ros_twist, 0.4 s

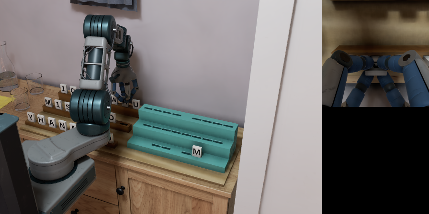R 615 44 95, 0 0 -100, 70 71 0, 16, tips 0 -17 157, 17 0 157, 0 18 157, -18 0 157. Base. Camera -654 -722 917, 78 36 -51, 42 -91 -1

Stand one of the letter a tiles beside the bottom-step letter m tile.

twist: {linear: {x: 0.000, y: 0.000, z: 0.093}, angular: {x: 0.00, y: 0.00, z: 0.00}}
gripper: {position: 0.001}
thumb: {thumb_x: 0.000, thumb_y: 0.000, thumb_z: 0.000}
index: {index_x: 0.000, index_y: 0.000, index_z: 0.000}
middle: {middle_x: 0.000, middle_y: 0.003, middle_z: 0.001}
ring: {ring_x: 0.000, ring_y: 0.000, ring_z: 0.000}
cmd_vel: {linear: {x: 0.000, y: 0.000}, angular: {z: 0.000}}
